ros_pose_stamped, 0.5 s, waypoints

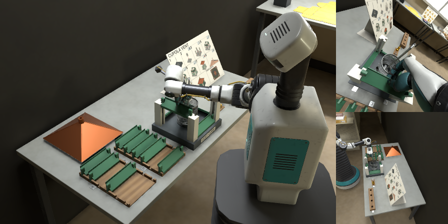R 334 -648 200, 14 3 -99, -52 -85 -10, 0, tips 15 40 124, 23 53 125, 6 54 125, -10 43 56, -22 42 51. Base. Camera 189 850 1222, 11 -81 -58, -99 -13 1
pose: {position: {x: 0.3336, y: -0.6476, z: 0.1996}, orientation: {x: -0.958, y: 0.276, z: -0.066, w: 0.032}}
gripper: {position: 0.0000}
thumb: {thumb_x: 0.0149, thumb_y: 0.0398, thumb_z: 0.1240}
index: {index_x: 0.0234, index_y: 0.0526, index_z: 0.1254}
middle: {middle_x: 0.0062, middle_y: 0.0538, middle_z: 0.1251}
ring: {ring_x: -0.0100, ring_y: 0.0433, ring_z: 0.0558}
little: {little_x: -0.0219, little_y: 0.0421, little_z: 0.0507}
base: {forward: 0.0000, left: 0.0000, turn_left: 0.000}

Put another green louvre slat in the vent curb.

pose: {position: {x: 0.3355, y: -0.6461, z: 0.1356}, orientation: {x: -0.956, y: 0.270, z: -0.032, w: -0.114}}
thumb: {thumb_x: 0.0160, thumb_y: 0.0500, thumb_z: 0.1207}
index: {index_x: 0.0222, index_y: 0.0464, index_z: 0.1229}
middle: {middle_x: 0.0059, middle_y: 0.0504, middle_z: 0.1237}
ring: {ring_x: -0.0101, ring_y: 0.0435, ring_z: 0.0557}
little: {little_x: -0.0216, little_y: 0.0421, little_z: 0.0506}
base: {forward: 0.0002, left: 0.0001, turn_left: 0.000}
